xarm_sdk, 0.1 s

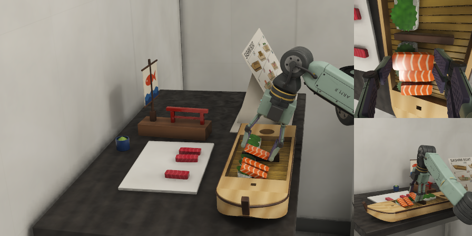R 495 288 95, 37 -1 -93, -93 1 -37, 65. Base. Camera 377 1584 652, 23 -91 -34, -97 -23 -5
arm.set_servo_cartesian([494.7, 288.5, 94.9, -158.6, -0.1, -90.8])
arm.set_gripper_position(460)
base.move(0.0, 0.0, 0.0)

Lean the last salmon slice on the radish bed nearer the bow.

arm.set_servo_cartesian([494.7, 288.5, 87.4, -158.6, -0.1, -90.7])
arm.set_gripper_position(459)
